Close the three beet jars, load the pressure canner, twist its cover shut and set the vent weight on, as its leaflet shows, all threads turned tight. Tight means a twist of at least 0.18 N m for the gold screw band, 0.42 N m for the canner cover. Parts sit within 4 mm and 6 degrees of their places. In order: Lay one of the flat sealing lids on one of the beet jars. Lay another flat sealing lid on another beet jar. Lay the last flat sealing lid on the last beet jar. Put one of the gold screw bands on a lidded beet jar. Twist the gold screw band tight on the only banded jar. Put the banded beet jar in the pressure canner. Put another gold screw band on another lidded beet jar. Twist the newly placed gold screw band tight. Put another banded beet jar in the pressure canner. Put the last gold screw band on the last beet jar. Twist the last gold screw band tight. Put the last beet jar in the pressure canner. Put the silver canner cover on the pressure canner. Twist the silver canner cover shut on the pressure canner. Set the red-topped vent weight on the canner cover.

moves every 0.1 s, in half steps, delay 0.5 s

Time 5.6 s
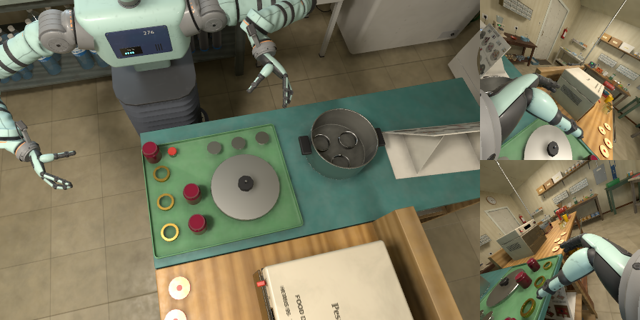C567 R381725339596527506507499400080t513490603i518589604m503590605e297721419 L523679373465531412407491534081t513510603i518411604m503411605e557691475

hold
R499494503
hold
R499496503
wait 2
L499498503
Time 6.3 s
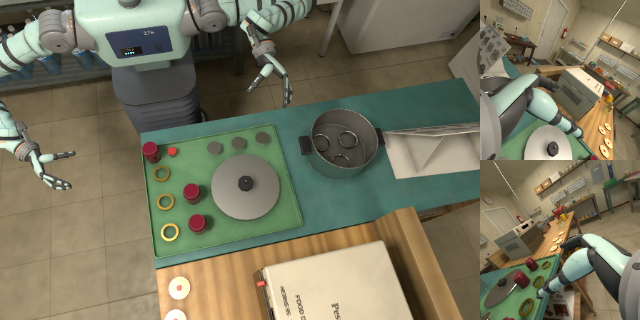C567 R381725339596528505506500400080t513490603i518589604m503590605e296720420 L523679373465531412406491534081t513510603i518411604m503411605e557691475

L495500503500502504500
L488504500502506512500
L481510499503510521500e498500501
L472514500503512530500e500502504
L463516500505516541500e501512502
L455514502506520552500e499516503
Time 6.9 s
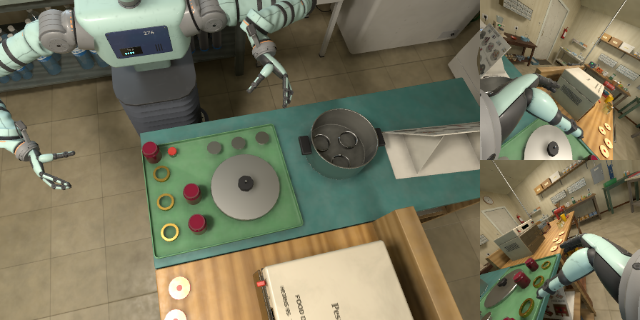C567 R381725339596528505506500400080t513490603i518589604m503590605e296720420 L523679373464531412407491535081t513510603i518411604m503411605e557691475

L449512503507520562500e503516501
R499496503 L444506506510520575500e502512503
L442498512511522585500e498514505
L446486514514520595500e498522501
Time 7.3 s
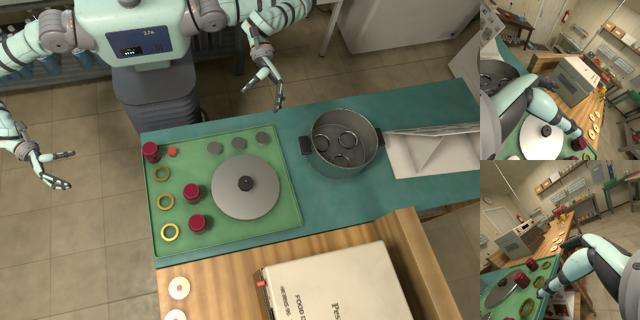C567 R381725339596528505506500400080t513490603i518589604m503590605e296720420 L517682372452525416413472541081t513510603i518411604m503410605e557692475

L452472513518518605500e499524498
L463460512521516615500e499520503
L480450509526514623500e499518507
L502446503530512630500e499528503
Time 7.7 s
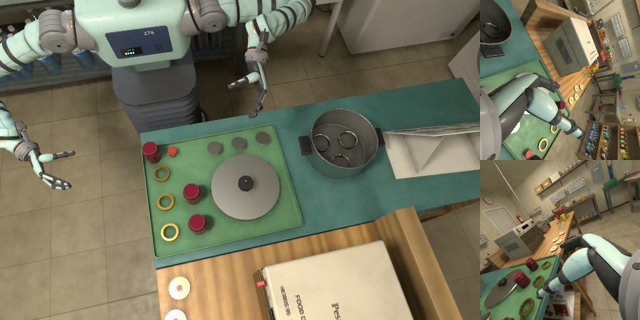C567 R380725339596528505506500400080t513490603i518589604m503590605e296720420 L505684373434499425445432549081t513510603i518411604m503410605e557694475

L524444498533508635500e497530499
L549452489535504641500e497528504
L570466481539502643500
L587488476540498645500
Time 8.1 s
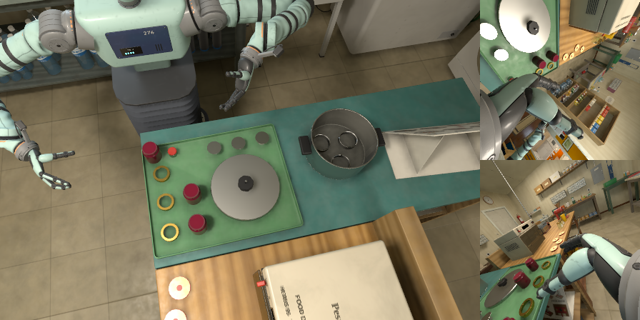C567 R380725339596528505506500400080t513490603i518589604m503590605e296720420 L496676375444456430521411539081t513510603i518411604m503410605e557699476

L597514473541496642500
L599540472542492639500e496530505
L595566474542488637500
L585588480544484631500
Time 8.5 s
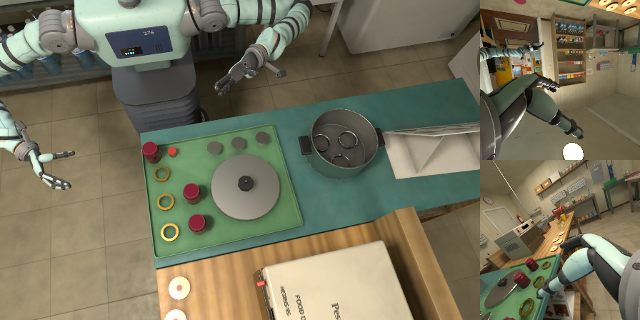C567 R380725339596528505506500400080t513490603i518589604m503590605e296719420 L505665373499445417593468520081t513510603i518411604m503410605e557703477

L569604489544480622500
L552614498544478615500
L534616508544478606500
L519612517543476593500
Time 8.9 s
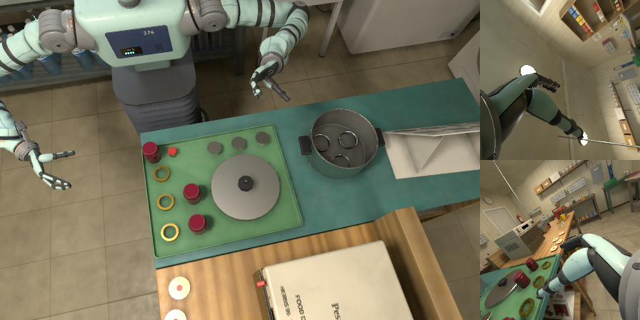C567 R380725339596528505506500400080t513490603i518589604m503590605e296720420 L528672366537498407574561528081t513510603i518411604m503410605e556709478

L504606523543478581500e496512497
L495594528540480571500e497514502
L487578530536480560500e497508499
L483564530532484549500e497506499
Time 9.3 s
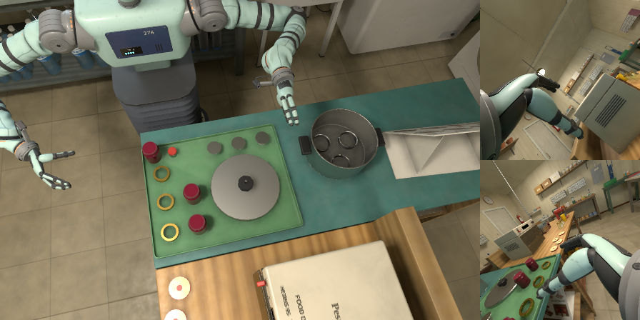C567 R381725339596528505506500400080t513490603i518589604m503590605e296720420 L541698364523558422496581559081t513510603i518411604m503410605e554714478

L483552528529488539500e499504498
L486540524524490530500e500500496
L487526519517492522500e501500497
L491514512510496513500e499500498
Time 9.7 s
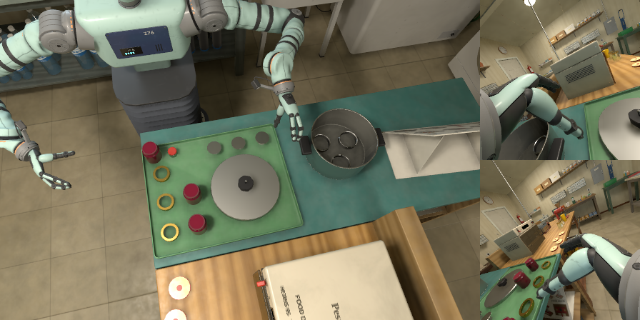C567 R381725339596528505506500400080t513490603i518589604m503590605e296720420 L541722370490583445446542573081t513510603i518411604m503410605e553718479

L497504506505498504500e500500496
hold
hold
hold
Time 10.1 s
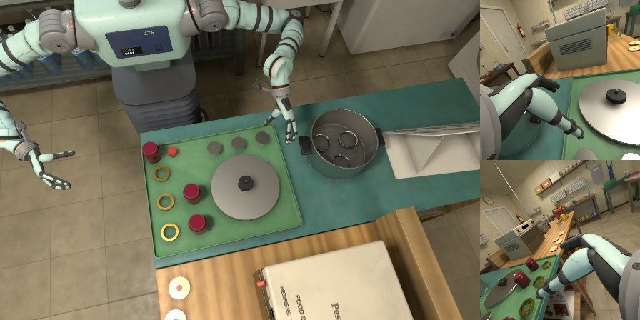C567 R380725339596528505506500400080t513490603i518589604m503590605e296720420 L537733375472586459432512572081t513510603i518411604m503410605e553720479

hold
hold
L499496503
L497494504
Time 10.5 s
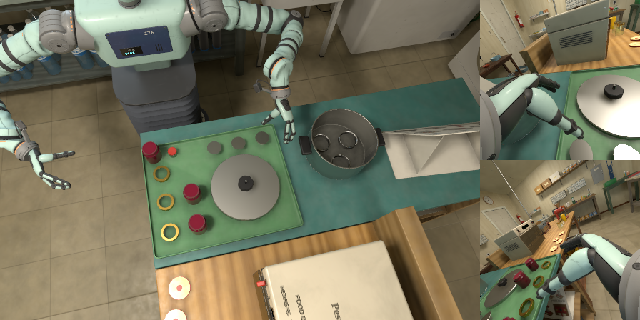C567 R380725339596528505506500400080t513490603i518589604m503590605e296720420 L536735377467587462430505571081t513510603i518411604m503410605e553720479

hold
L499496503
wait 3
Li499500500m500507500
Li497500500m500526495
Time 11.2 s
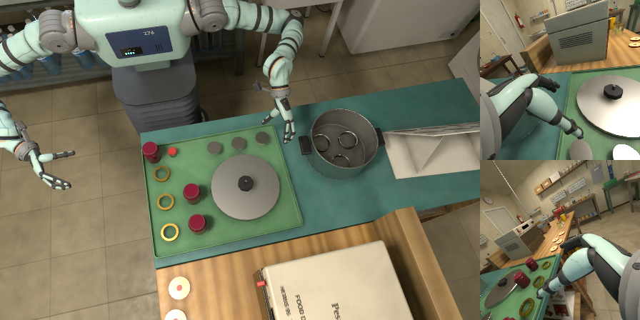C567 R381725339596528505506500400080t513490603i518589604m503590605e296720420 L535735377467587462430505571081t513510603i518411604m503410605e553720479

Li496500500m501545478
Li496500500m502544461
Li498500500m500527464
Lm500509481
Lm501502492
Lm501501496
L498494505t500497501i499503501
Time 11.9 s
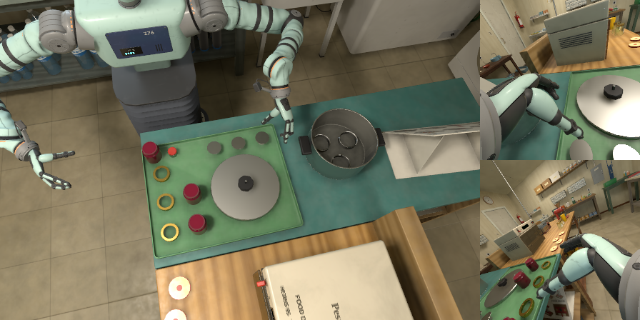C567 R381725339596528505506500400080t513490603i518589604m503590605e296720420 L535735377467587462430505571069t513510603i515411604m505446594e553720479

L493484513500496500500t500492501i499509501
L484482525501492502500t500489501i500512501
L474510540501488502500t500494500i500506500
L469538547500486500500t500496500i500505500
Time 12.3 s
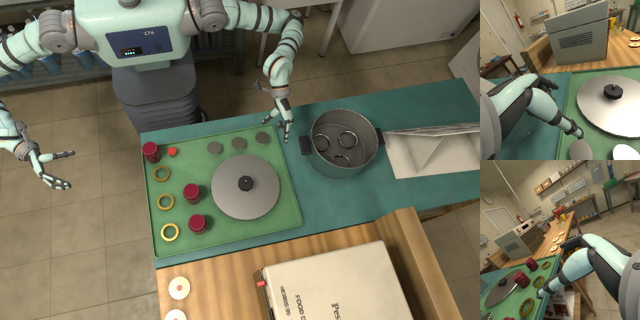C567 R381725339596528505506500400080t513490603i518589604m503590605e296720420 L535735377467587462430505571061t513511603i513411604m505463566e553720479

L475554537500488500500t500499500i500502500
L487562521500492500500t500490501i500511501m500500499
L494566510t500497500i500501500m500499500
L498566505t500492500i500507500m500500499
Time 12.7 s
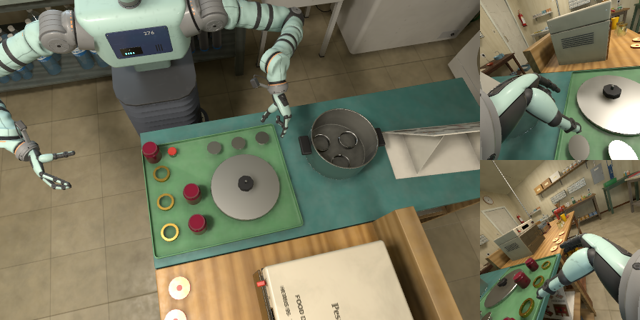C567 R381725339596528505506500400080t513490603i518589604m503590605e296720420 L533733380469586461427504568046t513502605i513422605m505464562e553718481

L499554503t500502499i500496499m500500501
L499538503
L499518503i500495500
L499504503
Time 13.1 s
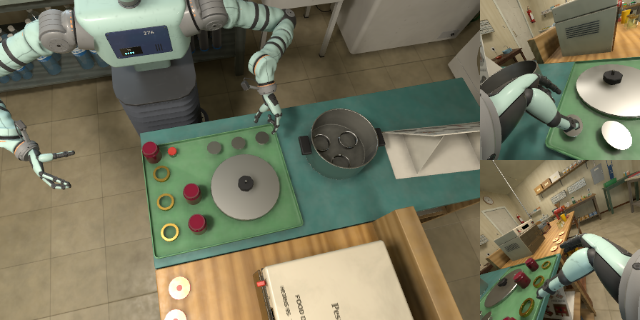C567 R380725339596528505506500400080t513490603i518589604m503590605e296720420 L529746387472586458422504562038t513497605i513428606m505464562e548726488

hold
hold
L501512502
L501528502
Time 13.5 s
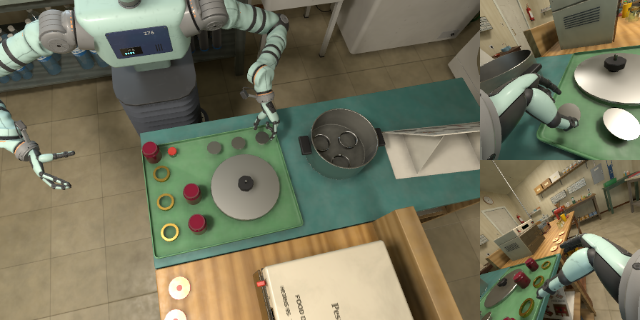C567 R380725339596528505506500400080t513490603i518589604m503590605e296720420 L529757387472586458422504562039t513496604i513426605m505464563e543734491

L501532502
L501528502
L499516503
hold
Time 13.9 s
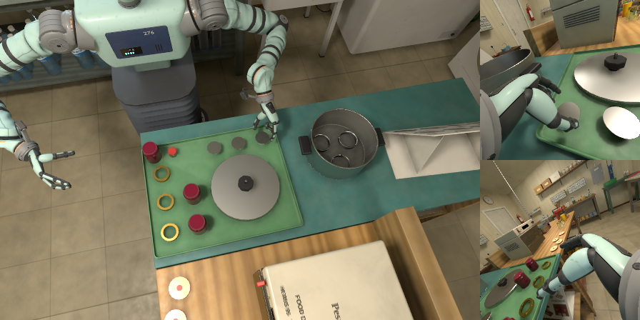C567 R380725339596528505506500400080t513490603i518589604m503590605e296720420 L528758387472586458422504562041t513497604i513424605m505464563e542735491

hold
L501498502t500495501i500502500
Lt500493501i500505500
hold
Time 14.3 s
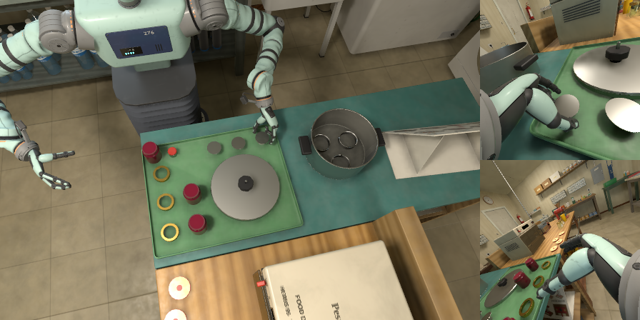C567 R380725339596528505506500400080t513490603i518589604m503590605e296720420 L529765387472586458422504562041t513497604i513424605m505464563e539738492

Lt500497500i500505500
Li500504500
Lt500499500
Lt500502500i500501500m500500499
Lt500501500
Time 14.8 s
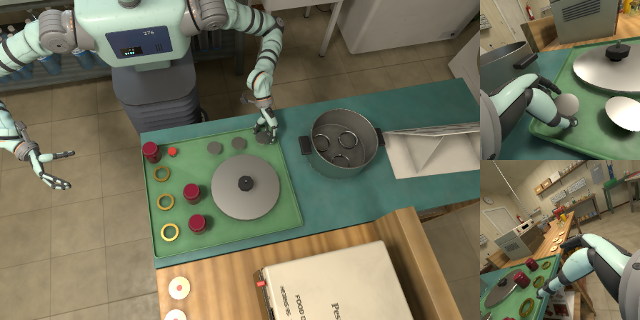C567 R380725339596528505506500400080t513490603i518589604m503590605e296720420 L529765387472586458422504562035t513493605i513427605m505464563e539738493

Lt500500499i500501500m500500498
Lt500499500
hold
L498494501t500499500i500502500
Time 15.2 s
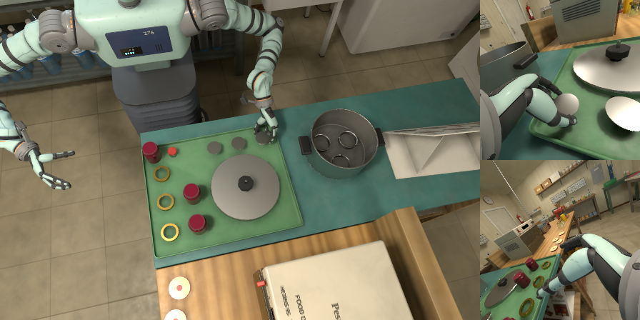C567 R380725339596528505506500400080t513490603i518589604m503590605e296720420 L529765387472586458422504562032t513492605i513431605m505464563e539738493

L497480499
L492462493
L470452475500506500500
L449450455500510500500t500498500
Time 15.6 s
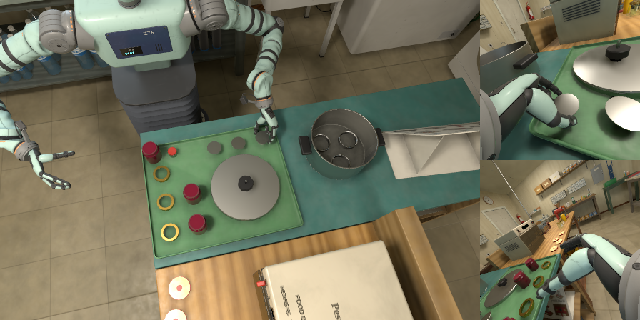C567 R380725339596528505506500400080t513490603i518589604m503590605e296720420 L529765387472586458422504562033t513492604i513431605m505464561e539738493

L433458439500512500500
L425470432500512500500
L422476431500510500500
L421478432498510501500
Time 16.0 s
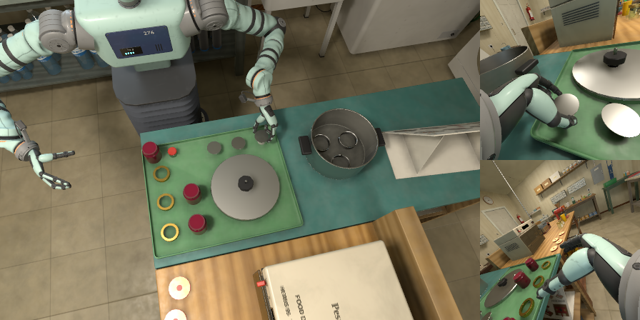C567 R380725339596528505506500400080t513490603i518589604m503590605e296720420 L527760386472587459422504563032t513492604i513431605m505464561e540738491

L421478432498512501500
L423476433500512500500
L423478433501512502500
L422478431499512503500i500502500
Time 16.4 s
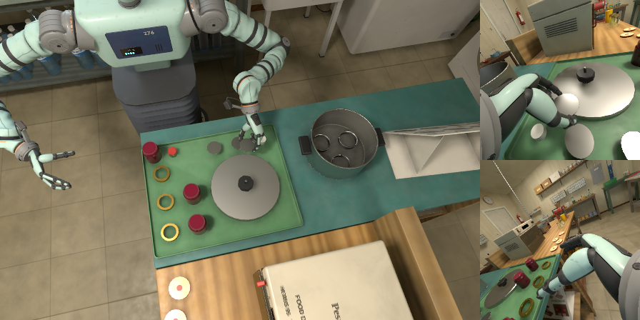C567 R381725339596528505506500400080t513490603i518589604m503590605e296720420 L512752371469587461428505569032t513492604i513431605m505464561e544740470

L421478429498512501500
L424478430498510501500t500499500i500499500m500500502
L427482435498510501500i500499500
L446486452498508501500
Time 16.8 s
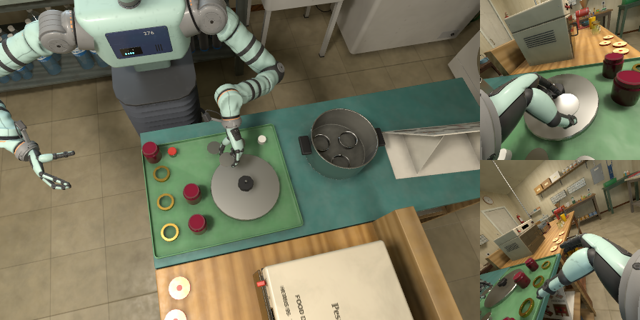C567 R380725339596528505506500400080t513490603i518589604m503590605e296719420 L494748356466587464434505575031t513492604i513431605m505464561e537744444

L477492479
hold
hold
hold
